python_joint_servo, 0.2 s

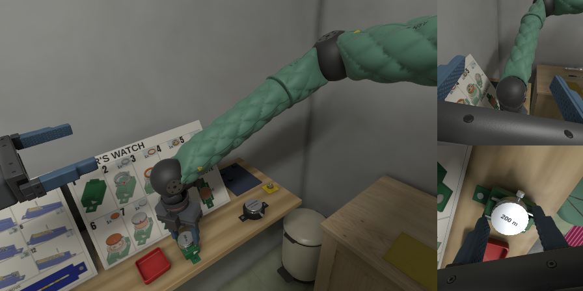R joints 82 12 -112 101 -103 68 137, 620 150 50, 0 0 -100, -69 -73 0, 56. L joints 4 34 16 131 -72 69 -51, 579 290 412, 33 -94 -7, -93 -31 -20, 110. Torso joints 840. Camera 162 190 588, 81 -30 -51, -41 -91 -11
right.servo_j([1.438, 0.201, -1.956, 1.758, -1.795, 1.194, 2.385])
right.gripper.move(0.056)
left.servo_j([0.062, 0.594, 0.284, 2.279, -1.253, 1.209, -0.892])
left.gripper.move(0.110)
torso.move(0.840)

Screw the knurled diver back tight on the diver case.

right.servo_j([1.464, 0.189, -1.985, 1.756, -1.774, 1.167, 1.904])
right.gripper.move(0.061)
